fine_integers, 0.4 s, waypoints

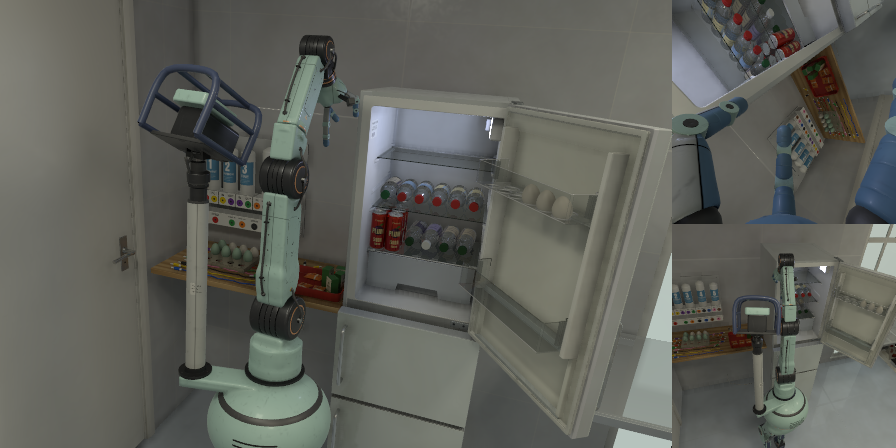R 319 -90 762, 63 -20 -75, -17 91 -38, 100, tips 0 -54 147, 97 56 127, -7 4 147. Base. Camera -1192 -262 925, 95 10 -31, 12 -99 7
31856,-9024,76160,-3787,24356,-4118,9983,0,-5387,14674,9687,5603,12727,-685,408,14667,0,0,0

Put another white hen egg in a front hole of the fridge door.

32290,-8565,76160,-3787,24356,-4118,10040,0,-5411,14675,9760,5636,12646,-734,435,14660,6087,4642,280
